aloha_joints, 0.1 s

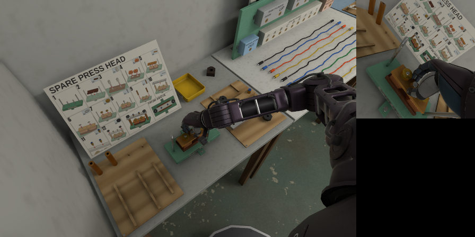R joints 1 62 -28 114 20 -57 61, 418 -313 65, 1 0 -100, 97 -23 1, 23, tips 13 22 104, 20 57 105, 6 57 105, -8 35 52, -18 34 46. Torso joints 759. Base. Camera 245 63 741, 30 -50 -81, -90 -44 -6
[0.017, 1.076, -0.496, 1.988, 0.347, -1.004, 1.063, 0.28, 0.013, 0.022, 0.104, 0.020, 0.057, 0.105, 0.006, 0.057, 0.105, -0.008, 0.035, 0.052, -0.018, 0.034, 0.046, 0.759, 0.000, 0.000, 0.000]

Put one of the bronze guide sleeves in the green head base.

[0.017, 1.076, -0.496, 1.987, 0.347, -1.003, 1.062, 0.26, 0.013, 0.022, 0.105, 0.020, 0.057, 0.105, 0.005, 0.057, 0.105, -0.008, 0.035, 0.055, -0.017, 0.033, 0.050, 0.759, 0.000, 0.000, 0.000]
